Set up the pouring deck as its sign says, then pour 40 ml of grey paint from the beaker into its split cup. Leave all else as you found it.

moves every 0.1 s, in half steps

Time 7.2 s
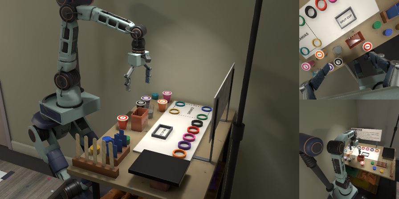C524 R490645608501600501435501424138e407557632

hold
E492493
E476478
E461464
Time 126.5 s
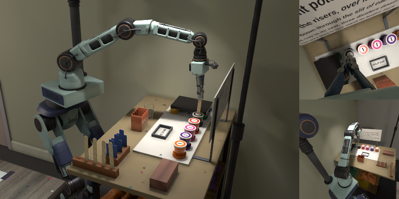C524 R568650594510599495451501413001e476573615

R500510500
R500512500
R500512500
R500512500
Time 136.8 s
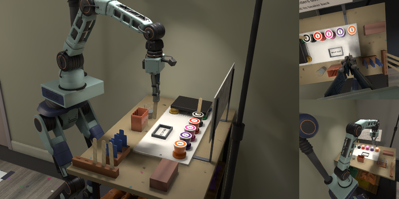C524 R514632548507600498469501405001e438544600

R595508556499496498500
R595510556499496498500
R596510558502496499500
R596512558502494499500
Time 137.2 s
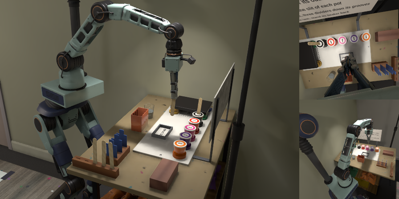C524 R534634561507600499472501404001e451552601

R595514556499494498500
R595514556
R591516554
R578520546
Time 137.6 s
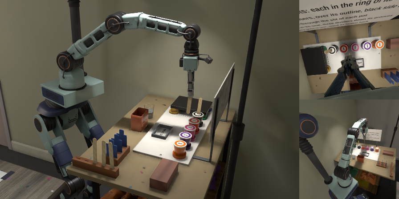C524 R554637573506600498474500403001e465564604

R558528535
R537536521
R519538510
R507530505
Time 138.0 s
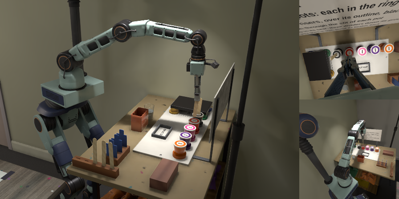C524 R561644577507600498474500403001e473573605

R500518500
hold
hold
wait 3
R500502500
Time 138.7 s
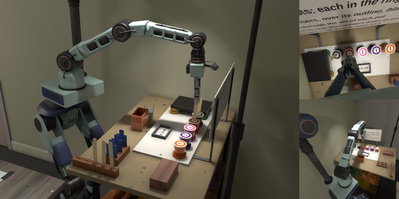C524 R561646577507600499474500403001e473573605

R503508500
R503512500
R500512500
R500512500
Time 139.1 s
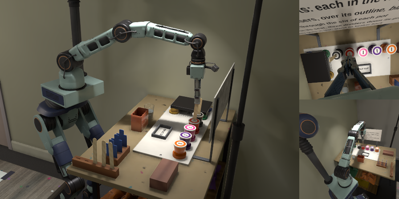C524 R561648577507600499474500403001e473574605

R500510500
R500512500
R497510500
R499512498
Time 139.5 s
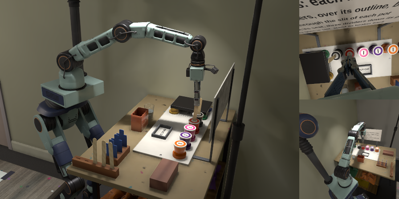C524 R561650577507600499474500403001e473574605

R500512500
R500512500
R498510501
R498510501
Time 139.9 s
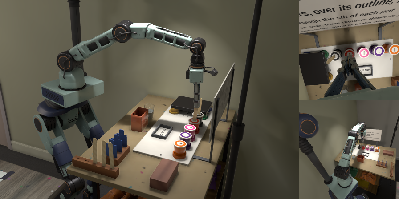C524 R561653577507600499474500403001e473574605

R500512500
R500512500
R500512500
R500510500
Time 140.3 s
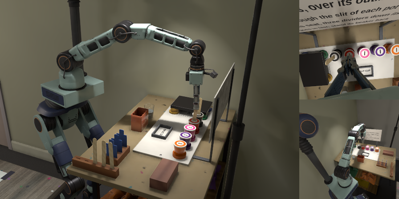C524 R561655577507600499474500403001e473574605

R500512500
R500512500
R498512501
R498510501
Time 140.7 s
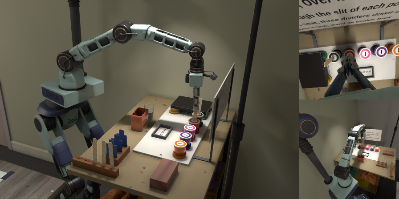C524 R561658577507600499474500403001e473575605

R500510500
R500510500
R500512500
R500510500
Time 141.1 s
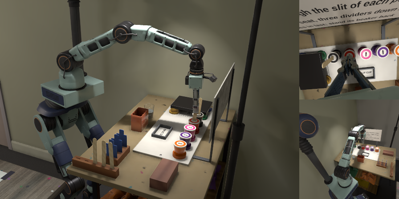C524 R561660577507600499474500403001e474575605

R499512498
R497512500
R498512501
hold
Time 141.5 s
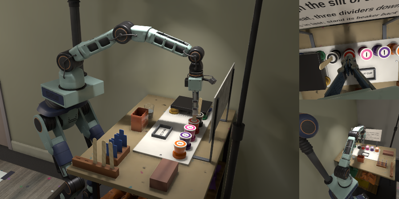C524 R560663577507600499474500404001e474575605

R500504500
hold
hold
R500502500500500500520
hold
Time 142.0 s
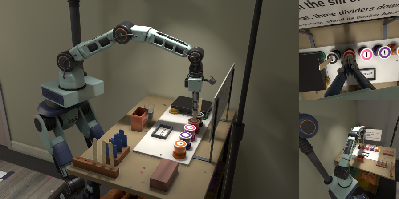C524 R560663577507600498474500404002e474575605

hold
hold
hold
hold
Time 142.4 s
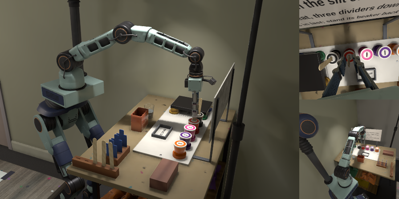C524 R560663577507600498474500404026e474575605

R500492500
R500478500
R500460500
R503446500
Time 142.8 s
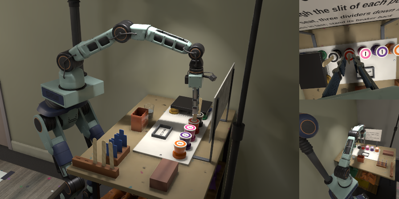C524 R560657577507600498474500404026e473574605

R500438500
R500436500
R488434492
R470432481
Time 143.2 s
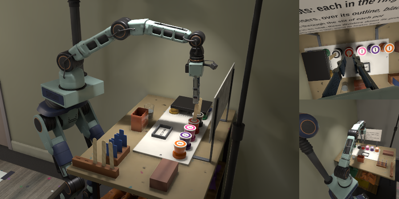C524 R559643576507600498474500403026e471571605

R448436463
R428446449501502502500
R413460440501504502500
R410472437500504500500
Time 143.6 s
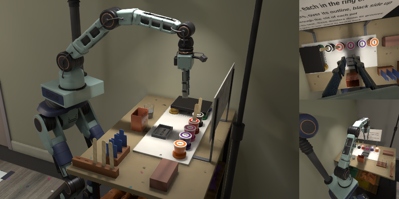C524 R543632565508600499472501404026e460559603

R407480437500504500500
R406486435501504502500
R405492434501504502500
R408494434498504501500
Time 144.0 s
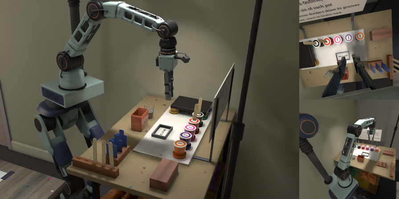C524 R525630553508600499470501405026e446549600

R406496435498504501500
R406498435501504502500
R408502434501504502500
R408506434498504501500
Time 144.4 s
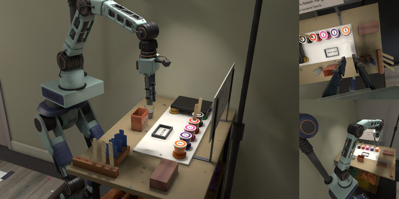C524 R505630538508600498467501406026e436544597

R406508435498504501500
R406508435
R405512434501504502500
R409514436500504500500
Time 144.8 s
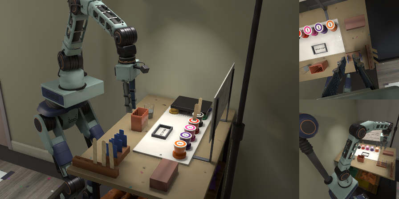C524 R482632522508600498464501407026e428543594

R407520437498506501500
R407522437498506501500
R413528437500506500500
R413534437
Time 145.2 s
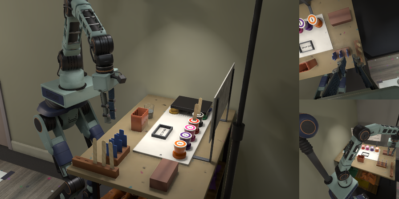C524 R463638509508600498460501408026e423544588

R419544445
R435552458
R460564471e502520472
R481578487
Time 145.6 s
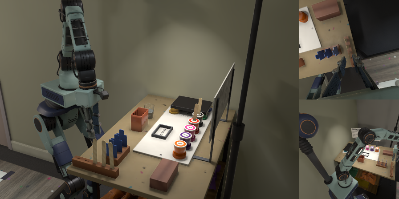C524 R451650500508600498460501408026e420548580

R497580497
R500568500498500501500
R500554500
R501538502
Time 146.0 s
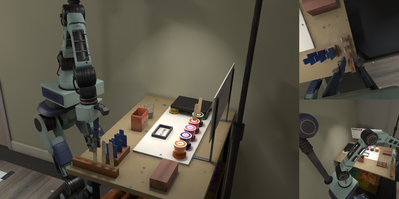C524 R451664500507600497460500408026e422553576

R501522502
hold
R500502500
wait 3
R500500500500500500474
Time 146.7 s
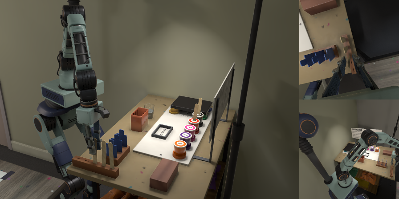C524 R451666500507600497460500408026e422554575

hold
hold
hold
hold
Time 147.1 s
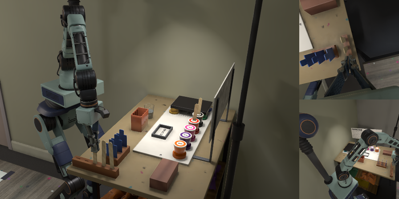C524 R451666500507600497460500408001e422554575

hold
R500492500
R500480500
R500464500
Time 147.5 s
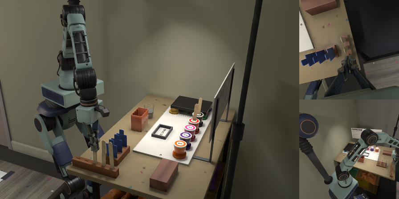C524 R451664500507600497460500408001e422553576

R500450500
R500434500
R501420502
R512412508
